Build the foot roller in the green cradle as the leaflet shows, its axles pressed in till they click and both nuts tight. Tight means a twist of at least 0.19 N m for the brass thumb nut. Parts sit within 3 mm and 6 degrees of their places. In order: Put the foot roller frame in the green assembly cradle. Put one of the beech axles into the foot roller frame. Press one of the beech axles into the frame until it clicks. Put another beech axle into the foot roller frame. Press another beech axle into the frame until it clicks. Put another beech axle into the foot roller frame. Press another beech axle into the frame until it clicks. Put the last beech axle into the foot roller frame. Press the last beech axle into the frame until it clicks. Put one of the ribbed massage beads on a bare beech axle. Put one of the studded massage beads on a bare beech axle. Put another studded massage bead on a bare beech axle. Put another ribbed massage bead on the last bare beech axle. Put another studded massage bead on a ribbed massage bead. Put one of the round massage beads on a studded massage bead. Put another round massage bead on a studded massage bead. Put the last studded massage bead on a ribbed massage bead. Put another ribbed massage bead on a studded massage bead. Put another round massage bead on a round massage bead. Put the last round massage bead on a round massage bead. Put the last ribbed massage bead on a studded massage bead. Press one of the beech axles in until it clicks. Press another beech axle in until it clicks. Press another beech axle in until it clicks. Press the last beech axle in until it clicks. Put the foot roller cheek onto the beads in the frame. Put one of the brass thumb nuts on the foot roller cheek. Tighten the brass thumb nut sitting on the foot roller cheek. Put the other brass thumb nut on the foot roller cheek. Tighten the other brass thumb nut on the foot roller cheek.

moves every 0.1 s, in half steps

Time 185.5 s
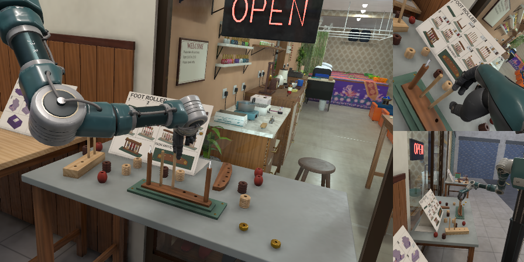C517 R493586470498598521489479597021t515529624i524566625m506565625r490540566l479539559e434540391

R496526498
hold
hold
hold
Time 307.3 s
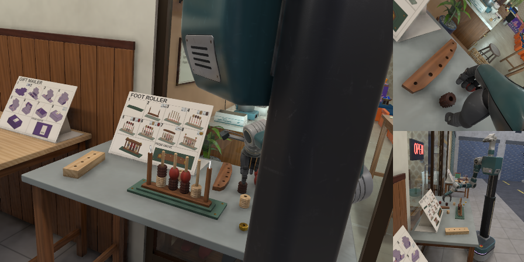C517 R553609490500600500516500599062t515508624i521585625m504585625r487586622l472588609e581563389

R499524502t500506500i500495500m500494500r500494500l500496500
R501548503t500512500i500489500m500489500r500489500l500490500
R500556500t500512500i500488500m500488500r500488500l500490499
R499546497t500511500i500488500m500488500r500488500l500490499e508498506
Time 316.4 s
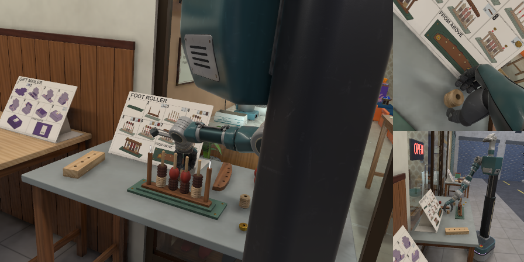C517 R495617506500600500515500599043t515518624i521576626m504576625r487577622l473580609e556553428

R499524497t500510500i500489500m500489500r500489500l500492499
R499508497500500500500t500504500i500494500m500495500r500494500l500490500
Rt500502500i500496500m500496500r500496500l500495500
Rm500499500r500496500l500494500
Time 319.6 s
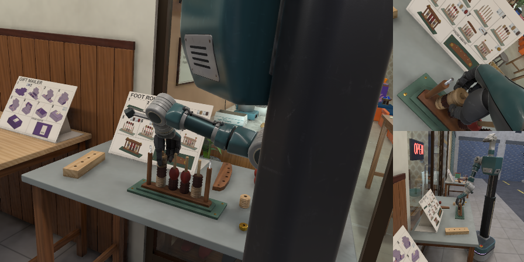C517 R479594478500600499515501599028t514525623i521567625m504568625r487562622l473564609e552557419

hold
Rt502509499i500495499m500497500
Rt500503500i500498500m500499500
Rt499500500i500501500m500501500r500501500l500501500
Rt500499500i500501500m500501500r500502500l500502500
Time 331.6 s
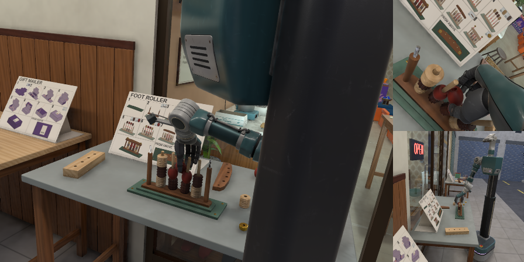C517 R497597473501600497515502599030t515525624i521571625m504570624r487567622l472569610e568560414

Rt501510498
Ri500492499
hold
Rt502510498i499491499m500498500r500499500l500499500
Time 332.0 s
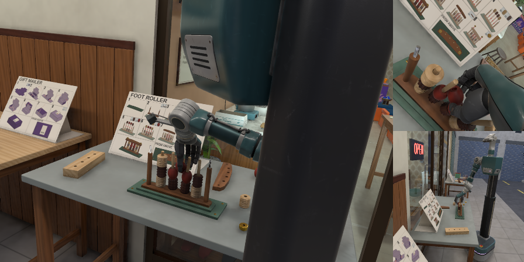C517 R497597473501600497515502599029t515527624i521572625m504569624r487566622l472569610e568560414

R498498499
R499490502
R501480503t501511498i500490498m500498500r500499500l500499499
R501464503
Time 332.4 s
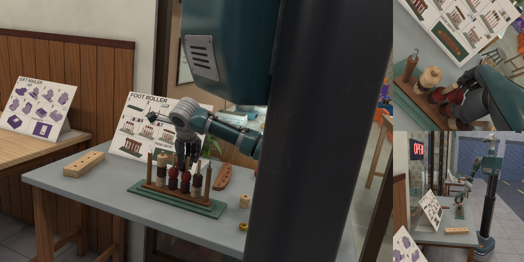C517 R497595474501600497515502599029t515526624i521571626m504568625r487565622l472568609e568559414

R500448500
R498436499
R498434499e491492524
R498438499e491490524
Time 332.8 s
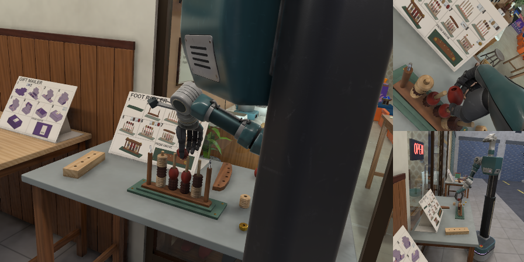C517 R497583474501600497515502599028t515526624i521571626m504568625r487565622l472567609e567558418

R499448497
R499468497
Rt502510498
R499498497
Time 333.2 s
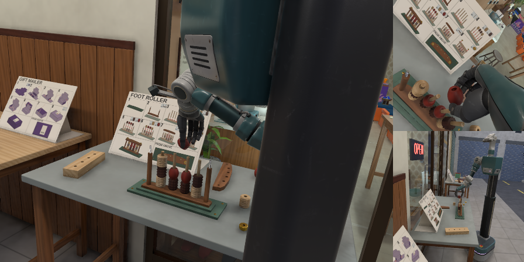C517 R497576474501600497515502599028t515526624i521571626m504568625r487565622l472567609e565557420

hold
hold
R497498496506502505500t502510498i499491498
R498498495509504513500
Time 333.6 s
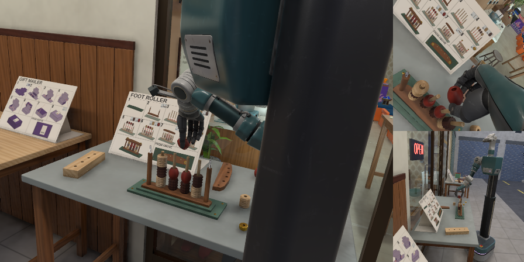C517 R497576474500600499516501599029t515526624i521571626m504568625r487565622l472567609e566557419

R499496493514506518500t502509498
R499496493515506520500
R496498494515506520500
R496500494515506520500
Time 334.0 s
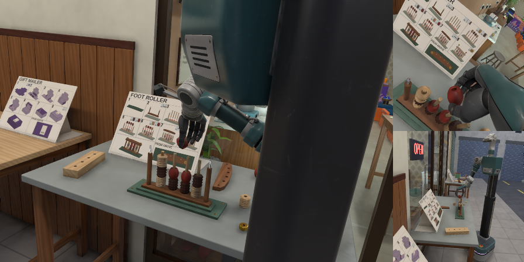C517 R496576474486599508520494598029t515526624i521571626m504568625r487565622l472567609e570559414

R496498494516506519500
R496498494516504519500
R496498494516504519500
R496500494516506519500e526502477
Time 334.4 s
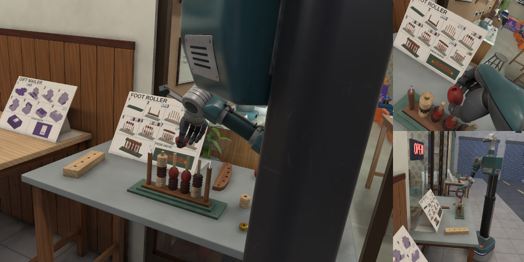C517 R495575474475595518524488596029t515526624i521571626m504568625r487565622l472567609e575561408

R496500494516506519500
R498500495514506518500
R498502495513504515500
R498502495513504515500
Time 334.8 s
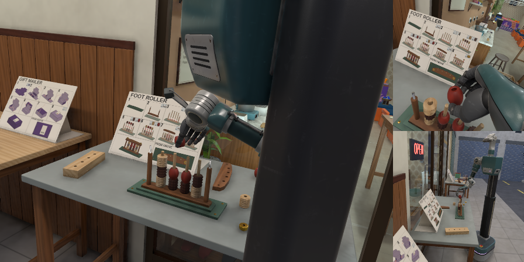C517 R495575474464589529530482594029t515526624i521571626m504568625r487565622l472567609e579561403

R496504494512504512500t500510498m501499499
R496504494512504512500
R495504496512504512500
R497506496512504512500
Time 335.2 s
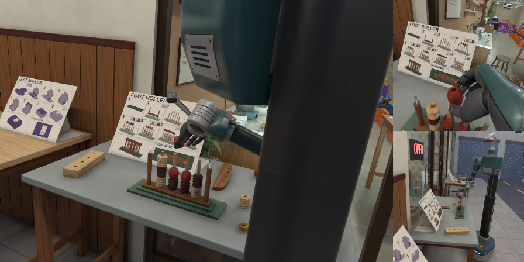C517 R494576474456581539536476590029t514526624i521571625m504568624r487565622l472567609e581561399

R498506495512504512500t502511497m500498499
R498504495512504512500
R496504494512504512500
R495504496512504512500m500498500e507502490
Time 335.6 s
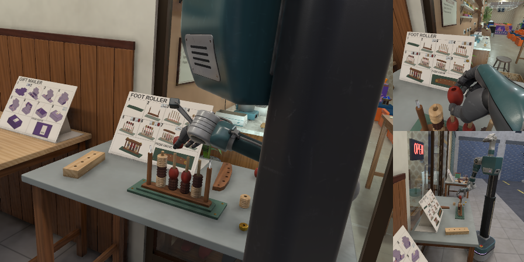C517 R493577473451574546541472587028t515526624i521571625m504568624r487565622l472567609e582562395

R496506494510504511500
R498506495510504511500
R498506495513504511500
R495504496513504511500
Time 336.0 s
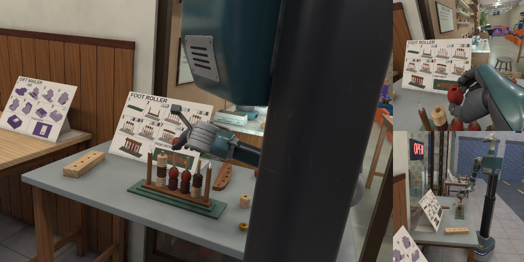C517 R493578473447566553545469583028t515526624i521571625m504568624r487565622l472567609e583562392

R495504496511504510500
R495504496511502510500
hold
R499500497503500504500
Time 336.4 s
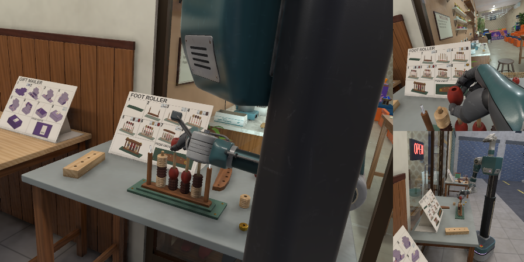C517 R492578473444558559549466580028t515526624i521571625m504568624r487565622l472567609e583562390

hold
hold
R498508499
R497514501
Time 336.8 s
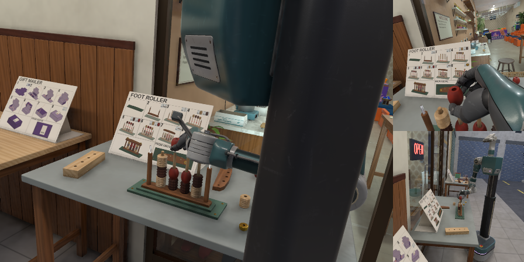C517 R492578473443558559549466580028t515526624i521571625m504568624r487565622l472567609e583562390

R497516501
R498512499
R499510497
R499510497
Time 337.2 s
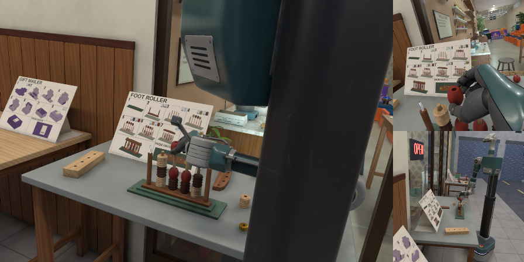C517 R492581474443558559549466580028t515526624i521571625m504568624r487565622l472567609e582562390

R499510497
R499510497
hold
hold
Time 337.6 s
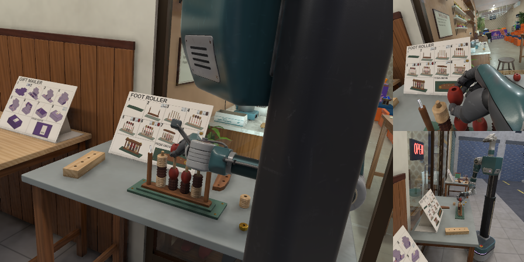C517 R492583473443558559549466580028t515526624i521571625m504568624r487565622l472567609e582562390

hold
R499508497
R498516499
R498520499
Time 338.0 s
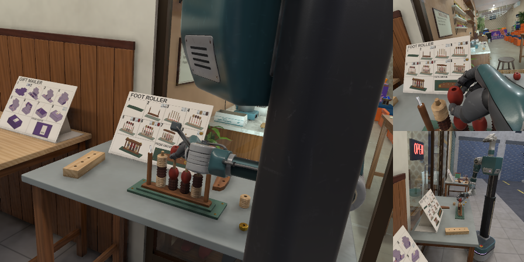C517 R492586474443558559549466580028t515526624i521571625m504568624r487565622l472567609e582563389

R498518499
hold
R499504497
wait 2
Rt501505499i500495499m500499499
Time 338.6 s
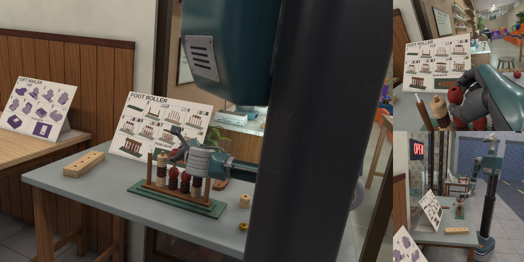C517 R492588474443558559549466580028t515526624i521571625m504568624r487565622l472567609e581563389

Rt501500500i500499500m500499500
Rt500499500i500501500m500501500r500501500l500501500
Rt500499500i500502500m500502500r500502500l500502500
Rt500499500i500503500m500503500r500503500l500503500
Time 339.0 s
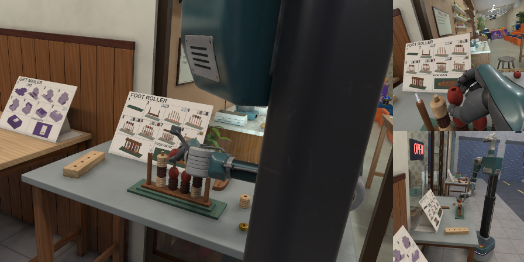C517 R492588474443558559549466580032t515524624i521572626m504569624r487566622l472568609e581563389

Rt500498500i500503500m500504500r500504500l500504500
Rt500491500i500507500m500508501r500512500l500511500
Ri500505500m500507501r500512500l501509500
Ri500503500m500505501l501507500
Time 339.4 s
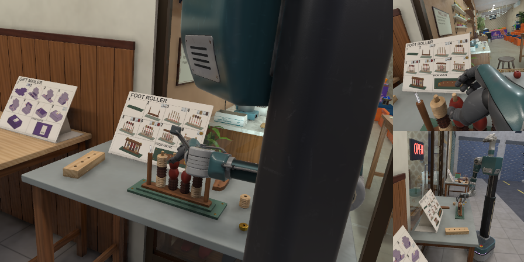C517 R492588474443558559549466580042t515519624i521577626m504575625r487574622l472576609e581563389

Rr500503500l500504500
Rm500501500
hold
hold
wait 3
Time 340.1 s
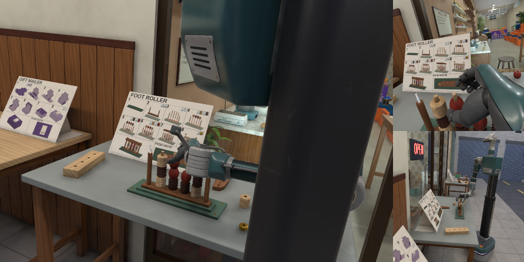C517 R492588474443558559549466580049t515515624i521579626m504578625r487579622l472581609e581563389

R499486497
R499464497e505498507
R499446497497500496500e506498510
R499442497493500492500
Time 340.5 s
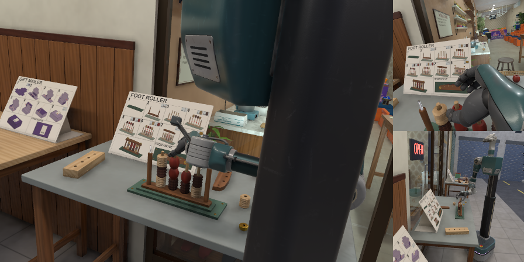C517 R492580474444560558549467581049t515515624i521579626m504578625r487579622l472581609e582562390

R501452498488498488500
R501468498484496483500
R501480498479494479500
R502484496478494476500
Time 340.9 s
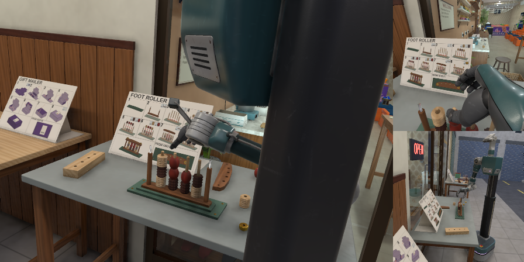C517 R493575473450571549543471585049t515515624i521579626m504578625r487579622l472581609e581562393

R502484496478494476500
R502486496478494476500
R501486498478494476500
R501486498479494474500e472496540
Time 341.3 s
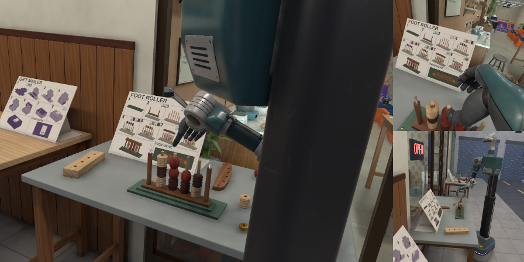C517 R494573472463587533534480592049t515515624i521579626m504578625r487579622l472581609e577563399

R502488496479494474500e471496542
R502488496479494474500e468494540
R502488496479494474500
R500488496479494474500
